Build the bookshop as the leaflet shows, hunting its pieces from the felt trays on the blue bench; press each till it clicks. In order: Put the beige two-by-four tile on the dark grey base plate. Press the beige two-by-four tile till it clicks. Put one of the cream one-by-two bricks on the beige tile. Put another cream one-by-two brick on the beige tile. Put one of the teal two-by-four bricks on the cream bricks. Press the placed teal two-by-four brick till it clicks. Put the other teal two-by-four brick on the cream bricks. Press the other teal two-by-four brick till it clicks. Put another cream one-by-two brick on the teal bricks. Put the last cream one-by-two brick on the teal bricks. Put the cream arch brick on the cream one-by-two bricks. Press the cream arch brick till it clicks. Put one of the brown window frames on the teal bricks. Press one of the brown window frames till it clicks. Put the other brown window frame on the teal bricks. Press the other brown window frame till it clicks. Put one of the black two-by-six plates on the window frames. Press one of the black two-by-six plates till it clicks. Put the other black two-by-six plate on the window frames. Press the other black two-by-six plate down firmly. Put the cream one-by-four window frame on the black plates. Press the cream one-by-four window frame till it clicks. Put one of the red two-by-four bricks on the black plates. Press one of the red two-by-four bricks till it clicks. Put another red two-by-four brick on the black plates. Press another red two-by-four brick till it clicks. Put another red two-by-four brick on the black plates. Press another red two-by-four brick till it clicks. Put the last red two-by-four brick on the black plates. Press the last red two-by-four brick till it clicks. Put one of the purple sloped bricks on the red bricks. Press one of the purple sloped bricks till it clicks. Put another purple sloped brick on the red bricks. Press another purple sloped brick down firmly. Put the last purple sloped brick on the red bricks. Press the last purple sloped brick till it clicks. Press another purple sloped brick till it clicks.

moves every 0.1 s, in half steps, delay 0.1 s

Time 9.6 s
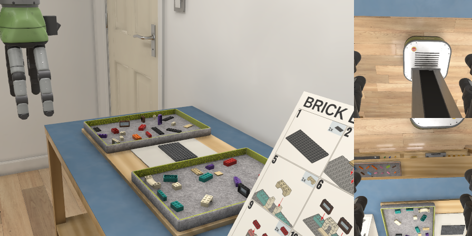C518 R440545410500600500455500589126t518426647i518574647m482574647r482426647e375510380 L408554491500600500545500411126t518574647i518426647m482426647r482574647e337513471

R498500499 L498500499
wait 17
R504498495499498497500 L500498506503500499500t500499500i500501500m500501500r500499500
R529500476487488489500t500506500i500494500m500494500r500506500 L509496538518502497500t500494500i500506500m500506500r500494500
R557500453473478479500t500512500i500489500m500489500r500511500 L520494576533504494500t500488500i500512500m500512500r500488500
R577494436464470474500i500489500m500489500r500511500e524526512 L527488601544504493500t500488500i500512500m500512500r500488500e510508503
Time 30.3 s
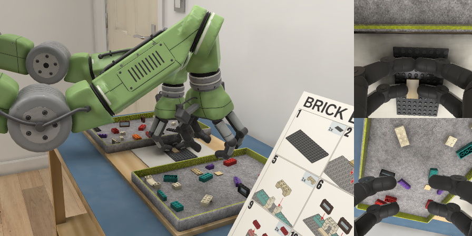C518 R521579438515597519421500562035t518474631i518525630m482525630r482475630e445551404 L498603498497600498589503545000t518508630i518495630m482487630r482513630e423543489

Lt500501500i500499500m500502499r500499499
Lt500506501i500492501m500498500r500502500
Lt500509500i500488501m500496500r500504500
Li500489501r500504501
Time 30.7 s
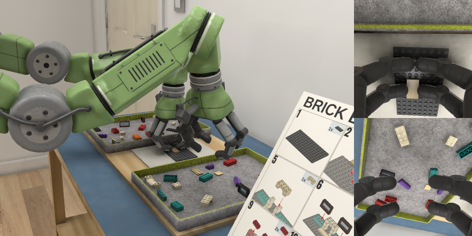C518 R521579438515597519421500562035t518474631i518525630m482525630r482475630e445551404 L498603497497600498589503545004t518511630i518492630m482486630r482514630e423543489

Lt500505500
hold
Lr500501500
L499498502
L499492502r500501500
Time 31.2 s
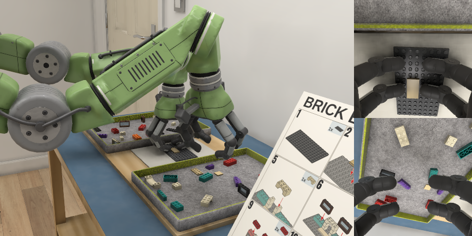C518 R521579438515597519421500562035t518474631i518525630m482525630r482475630e445551404 L498603497497600498589503545019t518518630i518483631m482483631r482517631e423543489

L497488501502500501500t500496500i500503500m500503500r500497500
L497488496511500501500t500494500i500505500m500505500r500495500
L496494494518500500500i500505500
L497496496515500501500t500496500i500505500m500505500r500495500
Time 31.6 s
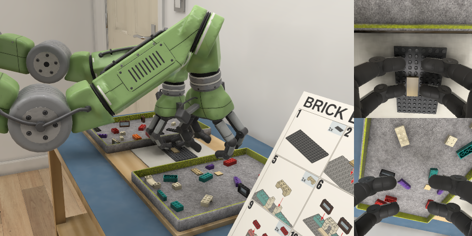C518 R521579438515597519421500562035t518474631i518525630m482525630r482475630e445551404 L498601498497600501589503546014t518515630i518485631m482485631r482515631e423542489

Lt500497500i500506500m500505500r500495500
Lt500497500m500505500r500495500
L497502501t500497500i500506500m500505500r500495500
L496508500t500496500i500505499m500505500r500495500
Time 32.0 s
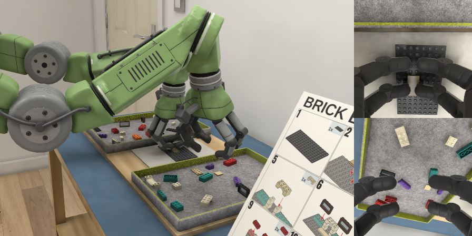C518 R521579438515597519421500562035t518474631i518525630m482525630r482475630e445551404 L498601497496600508589500546003t518510630i518491631m482491631r482510631e423543487

L494518499t500496500m500504500r500496500
L491532500t500496500
L488546501t500499499i500503498m500503499r500498499
L488546501t500499498i500505497m500504499r500496499
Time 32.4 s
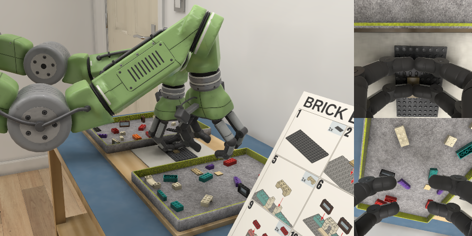C518 R521579438515597519421500561035t518474631i518525630m482525630r482475630e445551404 L498602497497600508589499546000t518507631i518494631m482494630r482506630e423543487

L488538501
L494514499i500504498m500503502r500496502
L498490499
L500476500t500502500i500499499m500499502r500500502
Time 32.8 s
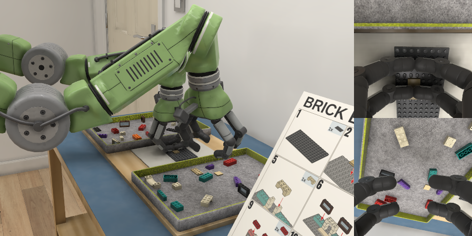C518 R520579438515597519421500562035t518474631i518525630m482525630r482475630e445551404 L498603497498600506589498546000t518508630i518495630m482495627r482507628e422544487

L498468499t500508501i500491500m500491501r500509501
L495466497t500512500i500485500m500486500r500513500
L494474499t500510501r500512501
L497482501t500506500m500492501
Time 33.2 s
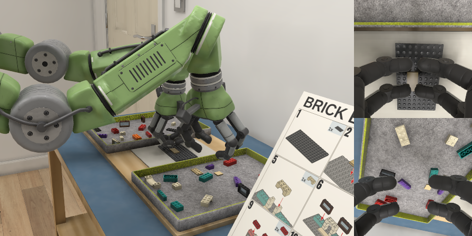C518 R521579438515597519421500561035t518474631i518525630m482525630r482475630e445551404 L498598497496600508589500546010t518515631i518489630m482488630r482513630e423542487

L499492502t500502500r500503500
hold
hold
hold
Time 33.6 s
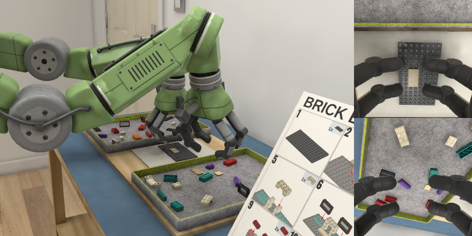C518 R521579438515597519421500562035t518474631i518525630m482525630r482475630e445551404 L498596497496600508589500546024t518520631i518480630m482480631r482520631e423540487

hold
L498492517497494496500
L501486537494488495500
L504482563491480491500
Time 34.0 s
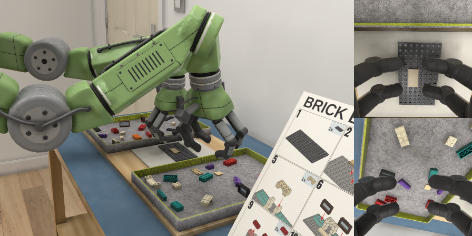C518 R521579438515597519421500562035t518474631i518525630m482525630r482475630e445551404 L498596498497600507588500547024t518520631i518480630m482480631r482520630e423540487

L504480583488474489500
L506482602485466486500
L508486612482462482500
L507494614482462482500
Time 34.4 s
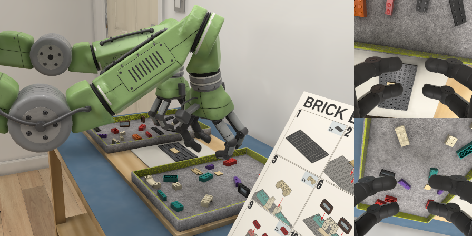C518 R521579438515597519421500562035t518474631i518525630m482525630r482475630e445551404 L500592514503600499579498562024t518520631i518480630m482480631r482520630e423539496

L507498614484462483500
L508506603486466484500
L507510591488470485500
L504510567490478488500
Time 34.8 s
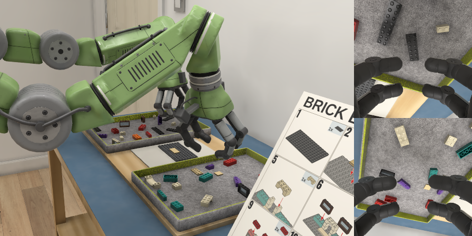C518 R521579438515597519421500562035t518474631i518525630m482525630r482475630e445551404 L502592536517598489559499580024t518520631i518480630m482480631r482520630e423538508

L502506544495484493500
L499504520497492496500
hold
hold
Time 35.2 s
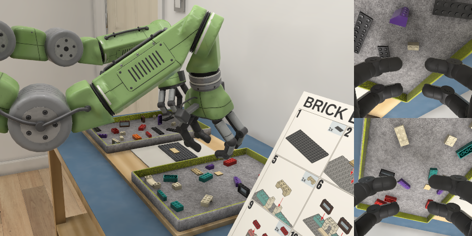C518 R521579438515597519421500562035t518474631i518525630m482525630r482475630e445551404 L503594547524596486549501587024t518520631i518480630m482480631r482520630e423537514

hold
hold
hold
L499516497
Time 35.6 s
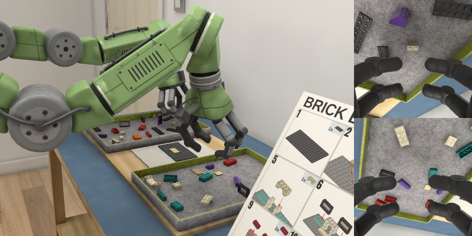C518 R521579438515597519421500562035t518474631i518525630m482525630r482475630e445551404 L503594547524596486549500587024t518520631i518480630m482480631r482520630e423537514

L501534498
L499538497501500498500
L498528499
L496516498
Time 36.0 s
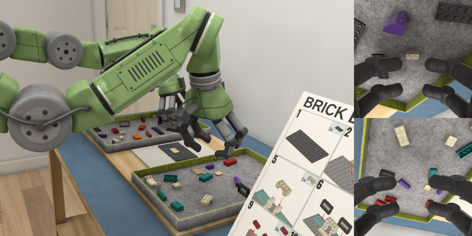C518 R521579438515597519421500562035t518474631i518525630m482525630r482475630e445551404 L503600546524596486549500587024t518520631i518480630m482480631r482520630e423539514

hold
L498498499
Lt500495500i500503500m500503500r500497500
Lt500493500i500505500m500505500r500495500
Lm500505500
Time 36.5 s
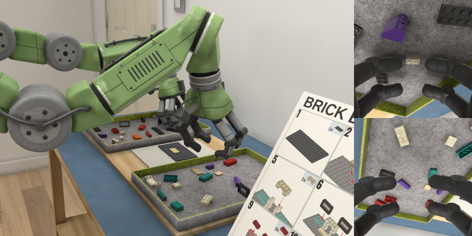C518 R521579438515597519421500562035t518474631i518525630m482525630r482475630e445551404 L503601546524596487549500587023t518520631i518480630m482480631r482519630e422540514

Lt500496500i500505500m500505500r500495500
Lt500498500i500505500m500505500r500495500
Lt500498500i500505500m500505500r500495500
Lt500502500i500499500m500505500r500495500
